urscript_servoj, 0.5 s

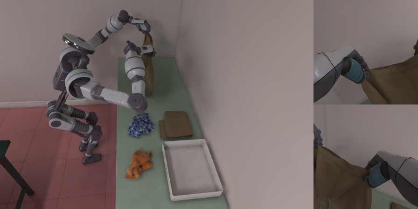R joints 127 53 -61 130 54 -84 89, 689 -105 461, 45 36 -82, 89 -20 40, 0, tips 22 53 151, 30 72 155, 6 68 153. L joints 119 49 -44 111 68 -70 35, 757 140 543, 45 -32 -83, -77 34 -55, 0, tips 23 -52 151, 29 -71 155, 6 -68 152. Torso joints 349. Base. Camera 30 -1538 1371, 34 64 -69, 91 -42 6
servoj([2.2245, 0.9268, -1.0680, 2.2617, 0.9355, -1.4576, 1.5505]) # right
rq_move(255) # right
set_thumb([0.022, 0.053, 0.151]) # right
set_index([0.030, 0.072, 0.155]) # right
set_middle([0.006, 0.068, 0.153]) # right
servoj([2.0775, 0.8578, -0.7614, 1.9456, 1.1864, -1.2232, 0.6176]) # left
rq_move(255) # left
set_thumb([0.023, -0.052, 0.151]) # left
set_index([0.029, -0.071, 0.155]) # left
set_middle([0.006, -0.068, 0.152]) # left
set_torso([0.349])
set_base([0.000, 0.000, 0.0000])

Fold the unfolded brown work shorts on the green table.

servoj([2.4004, 0.8378, -1.1277, 2.2245, 0.9496, -1.6426, 1.3974]) # right
set_thumb([0.024, 0.070, 0.144]) # right
set_index([0.029, 0.056, 0.148]) # right
set_middle([0.007, 0.065, 0.151]) # right
servoj([2.0433, 0.9063, -0.7351, 1.9050, 1.3126, -1.1803, 0.4811]) # left
set_thumb([0.024, -0.069, 0.144]) # left
set_index([0.029, -0.055, 0.148]) # left
set_middle([0.007, -0.064, 0.150]) # left
set_torso([0.350])
